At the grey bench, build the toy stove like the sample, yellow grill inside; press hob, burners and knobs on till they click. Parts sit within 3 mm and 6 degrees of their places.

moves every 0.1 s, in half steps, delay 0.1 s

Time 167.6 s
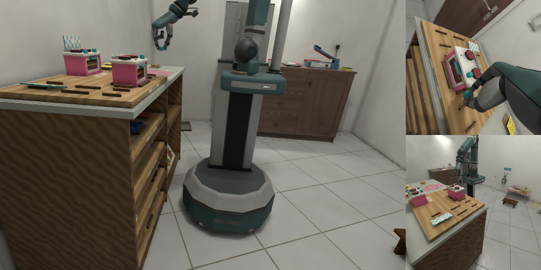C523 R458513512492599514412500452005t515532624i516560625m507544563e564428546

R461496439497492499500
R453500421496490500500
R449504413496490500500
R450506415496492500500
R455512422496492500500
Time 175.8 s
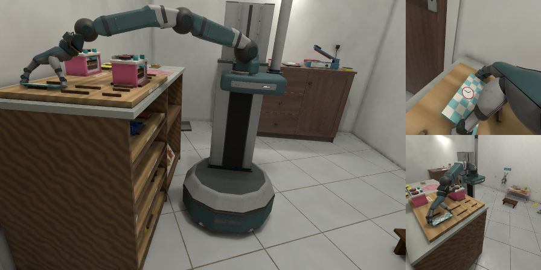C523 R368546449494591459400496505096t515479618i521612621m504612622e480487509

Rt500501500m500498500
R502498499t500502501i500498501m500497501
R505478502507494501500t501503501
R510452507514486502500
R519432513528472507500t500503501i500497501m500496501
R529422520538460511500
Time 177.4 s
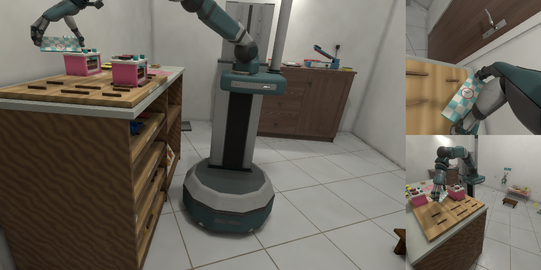C523 R381514461486598515423499436096t516481619i521609622m504612623e488467512

hold
hold
R501500502
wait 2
Rt498501500
hold
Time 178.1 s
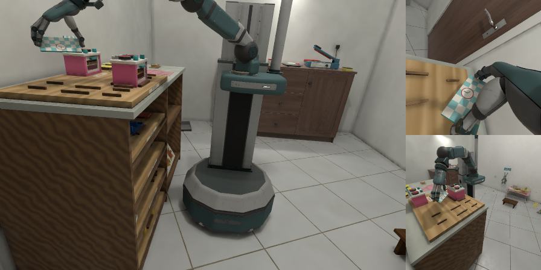C523 R381514461487598515423499436096t516481619i521609622m504612623e489466512

hold
B497500500
B488500500
B475500500
B462500500
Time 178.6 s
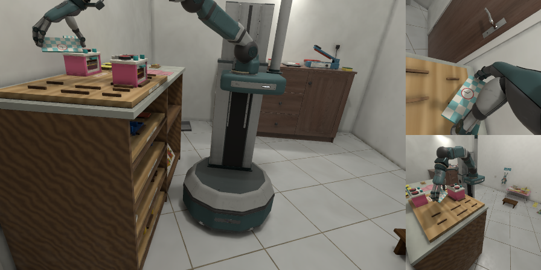C523 R382514464487598515423499436096t515481618i521609622m504612623e489467514

B451500500
Rt500502501 B444500500
B439500500
B437500500
B438500500
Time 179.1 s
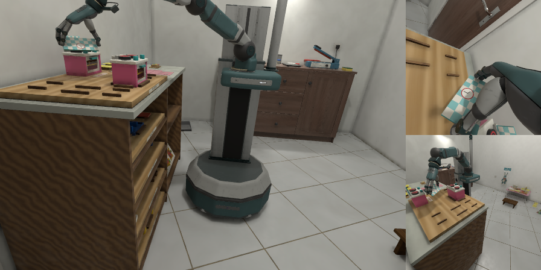C523 R385514492487598515423499436096t515481619i521609622m504612623e492466540

B441500499
B449500499
B458500500
B470500500
B483500500
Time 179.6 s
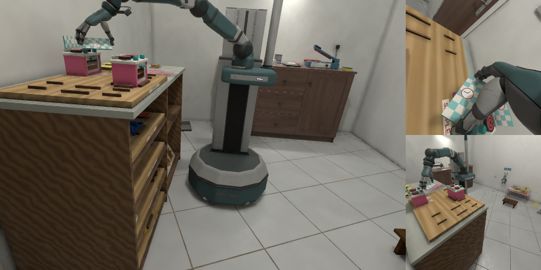C523 R388514520487598514423499436096t515481619i521609622m504612623e495466569

hold
hold
hold
hold
hold
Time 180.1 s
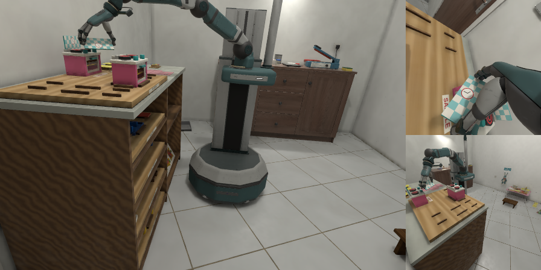C523 R388514522487598515423499436096t515481619i521609622m504612623e495466574

hold
R511514510
R525534521
R541556532500502500500
R548572537
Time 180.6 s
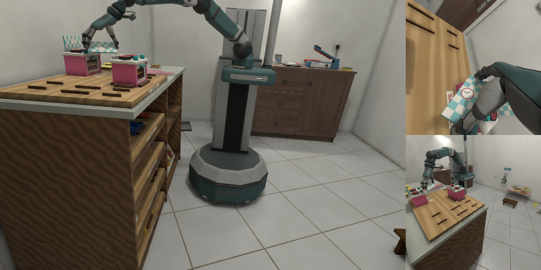C523 R392519525486598515423499436096t515481619i521609622m504612623e498462575

R545576536500502500500
R538572531
R525560521
R515546513
R507524506
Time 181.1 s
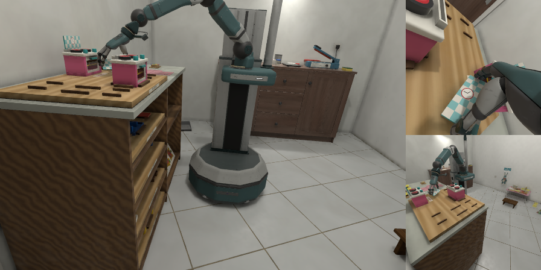C523 R401537533486598515422499438096t515481619i521609622m504612623e504453579

hold
R500500500
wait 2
R500508500500500500500
R500518500
R500524500
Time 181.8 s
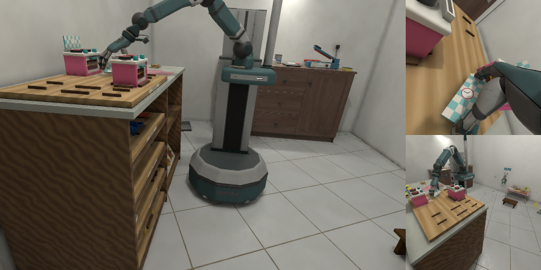C523 R402540534486598515422499438096t515481619i521609622m504612623e504454579

R500524500
R500522500
R500520500
R500514500m500498500
R500506500i500499501
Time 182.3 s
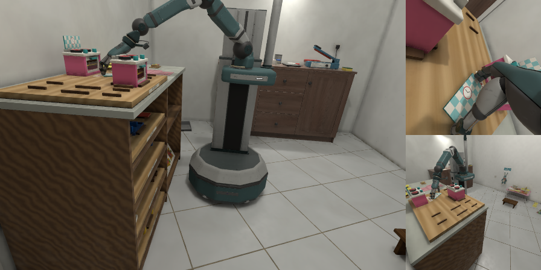C523 R402546534486598515422499438096t515482619i521609622m504609624e502456579

Rt500501500
hold
hold
R500500500500500500500
hold
hold
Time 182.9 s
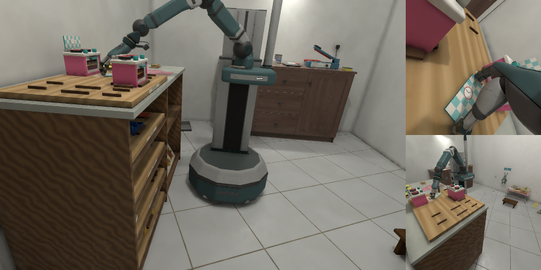C523 R402546533485598515422497438096t515483619i520608623m504609623e502456579

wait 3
Rt500499500i501501499m500502499
Rt498495499i501506497m500506497
Rt499493497i501510494m500509495
Rt502493496i501510494m500508495
Rt500496497i500506496
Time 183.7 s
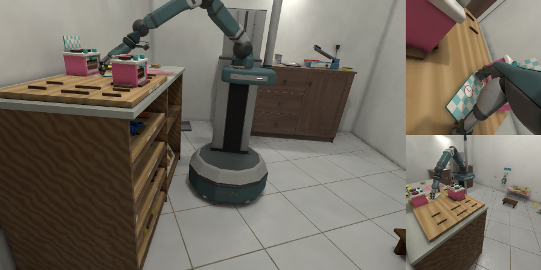C523 R402546533486598515422498438096t514477618i521616618m504617619e502456579

Rt500498498
Rt500499499
hold
R500490500
R498476501
R498468501501500497500
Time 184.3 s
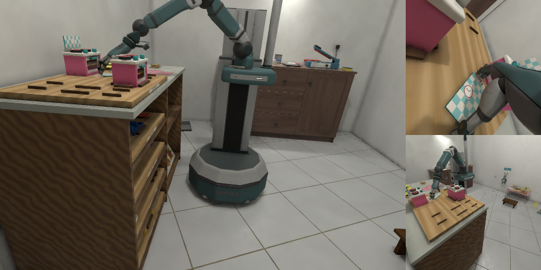C523 R402546533486598515422498438096t515474615i521620616m504620617e502455579

R501468502
R501478502
hold
hold
hold
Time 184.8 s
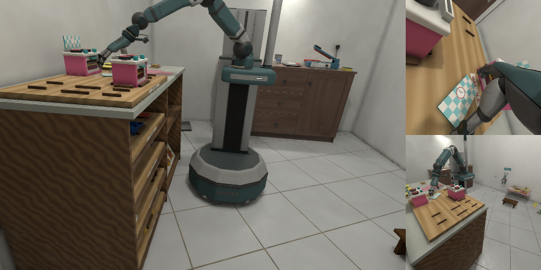C523 R402539534487598515422499438096t515474615i521620616m504620617e504454579

Rt500500501i499499501m500497501
Rt500504503i498495504m500480502
Rt500508505i496490506m500441489
Rt502511506i495488506m502433465
Rt501510505i497491504m503454458
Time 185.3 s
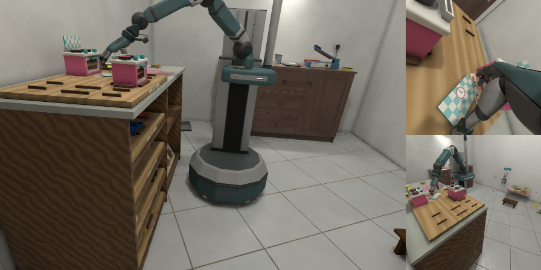C523 R402539534487598515422499438096t515480619i518613620m503575613e504454579

Rm502483474
Rt499503501m500496491
Rm500498495
hold
hold
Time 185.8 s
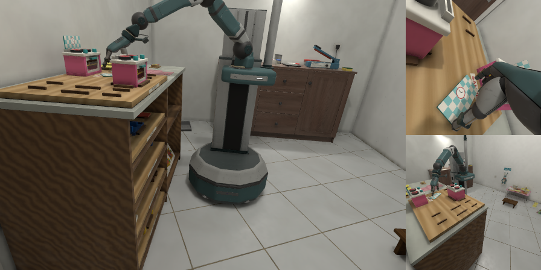C523 R402539534487598515422499438072t515488623i516606623m506544576e504454579

R500484500
R497472499
R492488502499502498500
R486516502498504496500
R487532501
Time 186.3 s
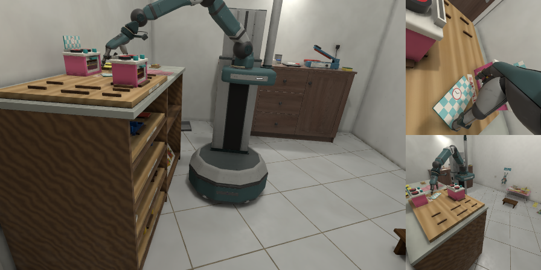C523 R400537534488598515421500438072t515488623i516606623m506543575e504453580

R495530503499502498500
R499518503
hold
hold
hold
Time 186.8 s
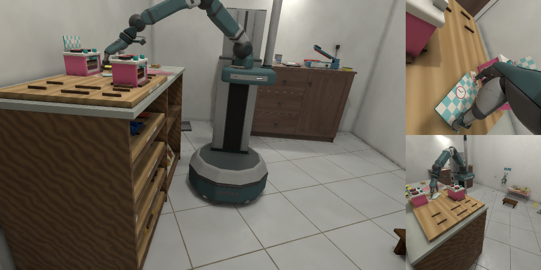C523 R399542534489598515420500440072t515488623i516606623m506543575e501457579

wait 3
R502508499
R502516499
R500518500
R500514500501498502500
R501508497504494505500
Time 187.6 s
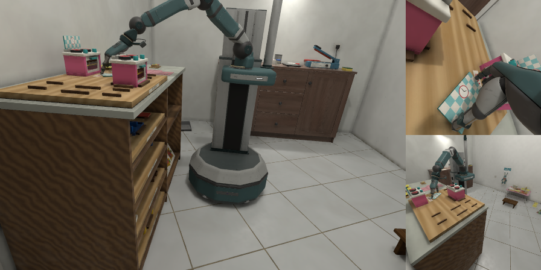C523 R399545534489598515420500440072t515488623i516606623m506543575e500457579

R500504496507488506500
R500502496510482508500
R501502493513476514500
R502502490516472517500i500499500
R504502489517470518500
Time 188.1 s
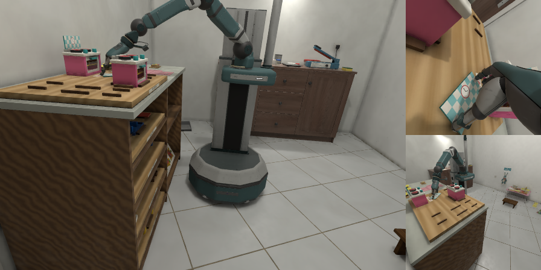C523 R399546533477595521431500428073t515487623i515606623m506543575e501457578

R504504489517470523500
R503504492517472523500t500501500
R503504492514476520500
R501504493511482519500i500499500
R502502495508486516500i500497501
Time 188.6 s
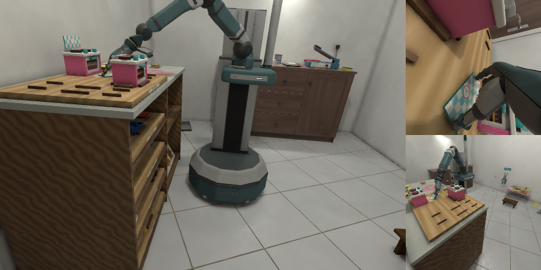C523 R399546531454585526451500413072t515488622i515605623m506543575e503455577

R503502497507490510500t501502500i501495502
R501502497504494505500i501494502
R501502497501498502500t501504501i501494502
Ri501494502
R500502500i501494502
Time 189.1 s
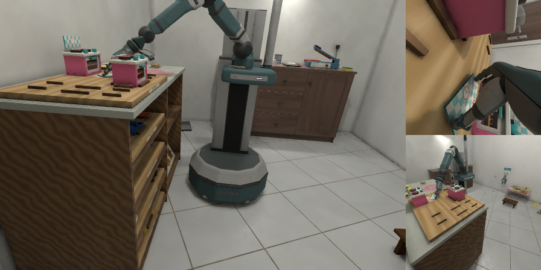C523 R399546531446580526457500410068t515490622i515601625m506543575e504454577

Ri501494501
hold
R501502502
R501488502
R500472500t502503500i502493502
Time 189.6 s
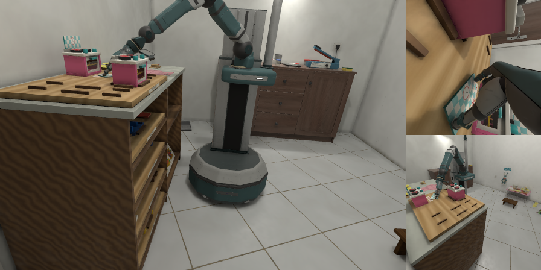C523 R399546531446580526457500410066t515490623i515599625m506543575e504454577

R498474501t501499500i501500501
R500488500t499496500i499509499
Ri499510497
Rt499498500i499507498
hold
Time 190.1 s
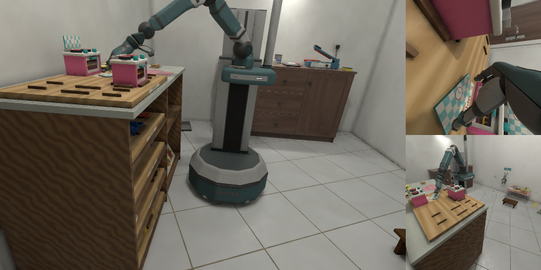C523 R399542531447580526457500410070t515488623i516602625m506543575e505453578

R499498503t500503501i500497500
R500486513497506497500t500512501i500487501
R503470530490514493500
R505466559482528489500t500512500i500493499
R505470588474540486500t500511500i500492499
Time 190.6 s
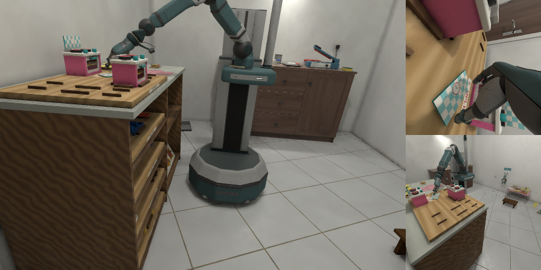C523 R399538535451583526450497413053t515499624i515590626m506543575e507451579

R505478606468548484500i500497500
R505486612466552483500i500496500m500500498
R506494614466554483500t500501500m500500499
R507498616466556485500t500503500i500496500
R507498616467556486500t500503500i500497500m500500501
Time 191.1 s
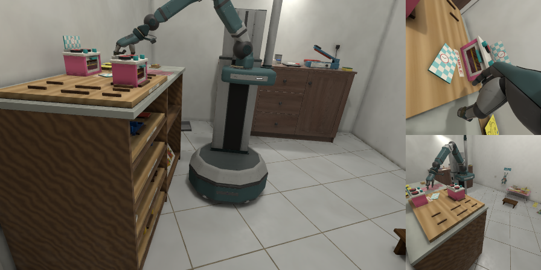C523 R402534562475596516415486449041t515508625i515584626m506543573e512444591

R509498615466556487500t500504500
R509500615466556489500i500497500m500500499
R510500617467556491500t500501500i500499500m500500501
R509500615466556494500t500502500i500497500m500500499
R511500614466558494500t500501500i500501500m500500501
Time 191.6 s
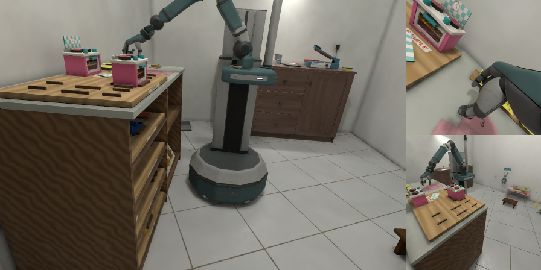C523 R405534591488599493401488503035t515512625i516580626m506543574e515440601

R512500611467556495500t500500499
R513500609470554496500t500499500
R511502590477544497500
R507502567482532499500
R505500540491518500500
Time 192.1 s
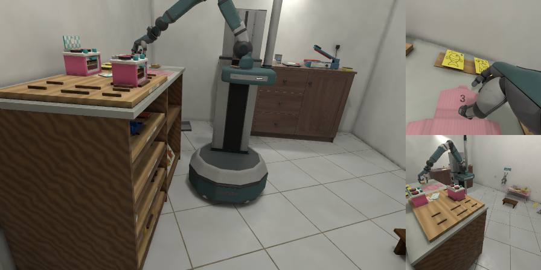C523 R407534616483595473413499550035t515512624i515581626m506543575e517439609

hold
hold
hold
B502500500
B508500500
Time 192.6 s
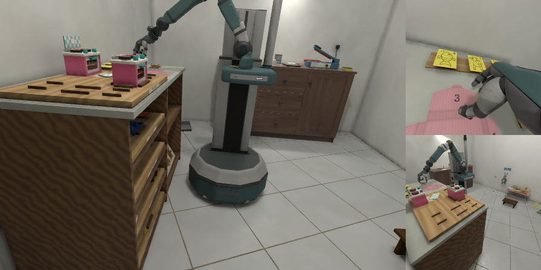C523 R408534619482594471416500554035t515512624i515581626m506543575e517439611

B518500500
B530500500
B540500500
B549500500
B556500500
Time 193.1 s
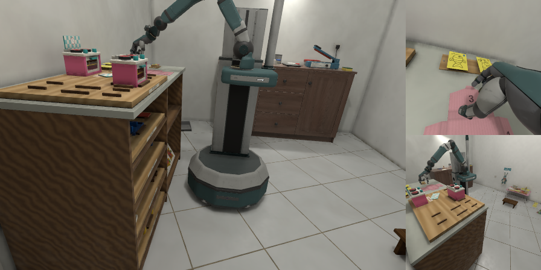C523 R406534605482594471416500554035t515512624i515581626m506543575e516439599

B562500501
B566500501
B568500500
B567500500
B565500500
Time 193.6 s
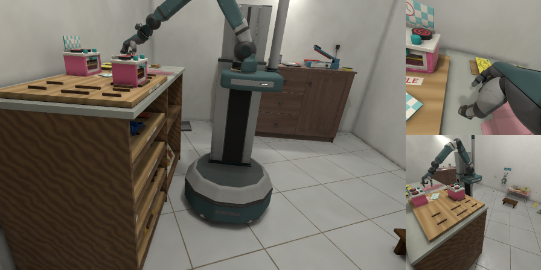C523 R402534571482594471416500554035t515512624i515581626m506543575e513439566

B562500501
B556500500
B548500500
B539500500
B529500501
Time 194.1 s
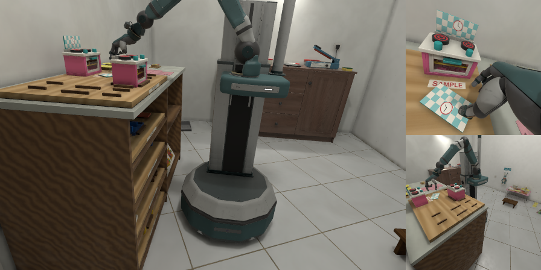C523 R399534541482594472416500554035t515512624i515581626m506543575e509439534

B518500500
B508500500
hold
hold
hold
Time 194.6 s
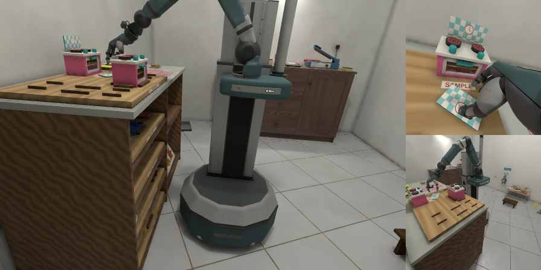C523 R398534534482594471416500554035t515512624i515581626m506543575e508439525

hold
R500482500
R500472500
R501506497498502501500
R499550498
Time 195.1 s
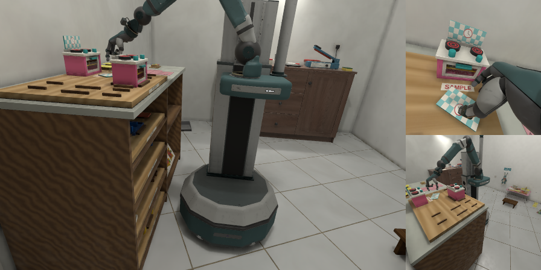C523 R398531534481594471416500554035t515512624i515581626m506543575e510438525

R497560499
R500544500
R502522499
hold
hold
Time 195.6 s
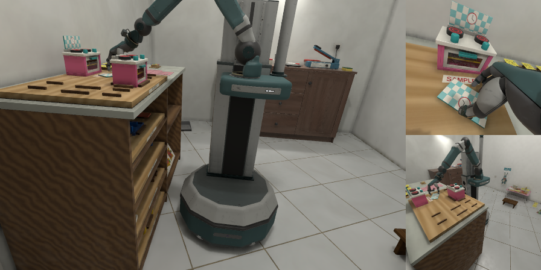C523 R398542534481594471416500555035t515512624i515581626m506543575e505441526

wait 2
R500508500
R500516500
R500520500
R501518502
R503510507504496498500
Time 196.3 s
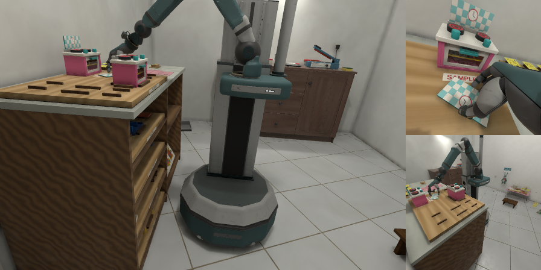C523 R398544534481594471416500555035t515512624i515581626m506543575e503442526

R507502515509492496500
R508502523515486493500t499501500
R509502529517482490500i499499500
R512502536521480488500t498501500
R516502541524476489500
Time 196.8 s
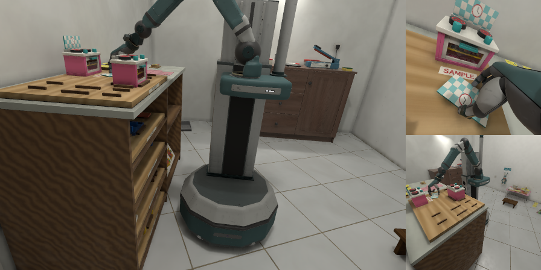C523 R400545538488597478412499547035t517512625i515581626m506543575e503442527

R517502543524476489500t497501500
R518502544523478492500
R517502543521480493500
R516502541519482494500
R512504532515486495500t498501500
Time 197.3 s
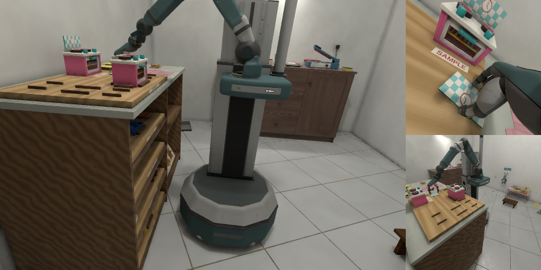C523 R405545549498600496404499528035t515512624i515581626m506543575e504442530

R511502524510490498500
R507502515506494499500i501499499
hold
hold
Ri500499500
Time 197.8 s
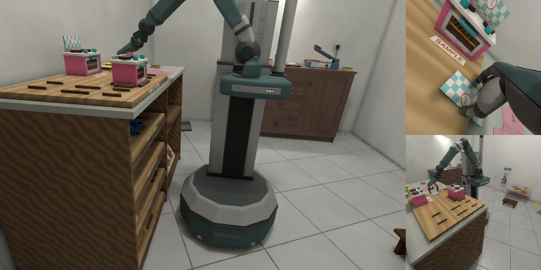C523 R407545555500600505402499520035t514513624i515581625m506543575e505442532

R500500500
R500486500t500501500i500499501
R500472500
R500476500500500500500t501500500i500501501
Ri500501500
R500498500
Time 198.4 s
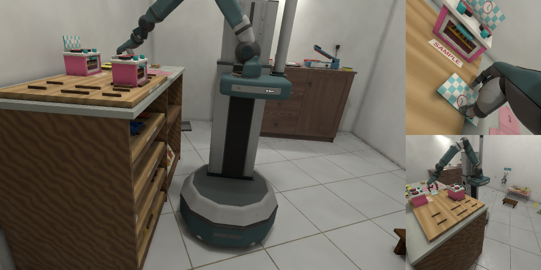C523 R407541555500600505402499520034t514513624i515580626m506543575e507441531

hold
hold
hold
R503496503492514502500t501512500i500488500
R508492507481528502500
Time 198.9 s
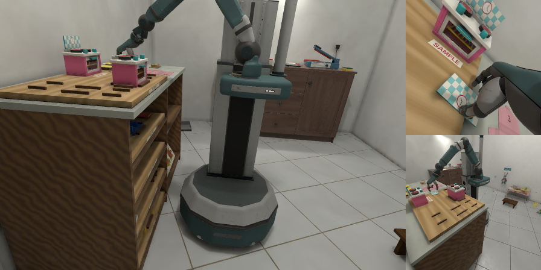C523 R407541555501600505402500520034t515513624i515581625m506543575e507440531

R512492512471542504500t500511500i500488500
R515496513466552507500
R517498514464558508500t500503500i500494500
R517498514462558509500t500504500
R517500514462560509500t500504499i500495499m500500499
